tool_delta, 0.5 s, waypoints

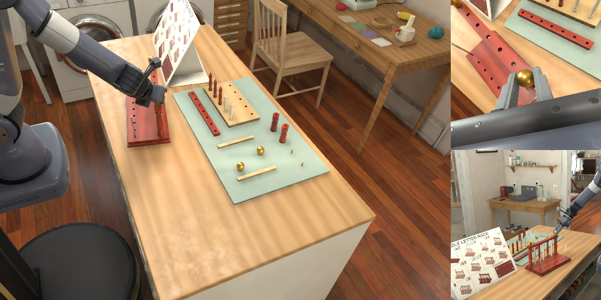R -191 707 924, 18 76 63, 96 1 -29, 25. Base. Camera 891, 3 71 70, 100 -4 0

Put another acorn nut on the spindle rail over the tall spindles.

R500500501500500500515 B500500500
